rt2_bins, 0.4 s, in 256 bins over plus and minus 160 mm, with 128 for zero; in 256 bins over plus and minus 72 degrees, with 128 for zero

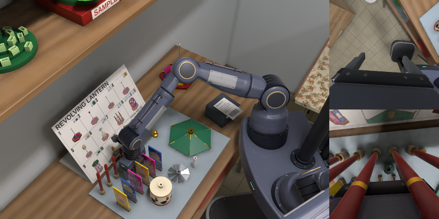R 601 -127 25, 0 0 -100, -68 -73 0, 70. L 373 428 374, 0 0 -100, 0 -100 0, 110. Base. Camera 603 616 1257, -11 -64 -76, -99 15 1

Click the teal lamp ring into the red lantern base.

0 128 127 128 128 128 128 218 128 128 128 128 128 128 0 128 128 128
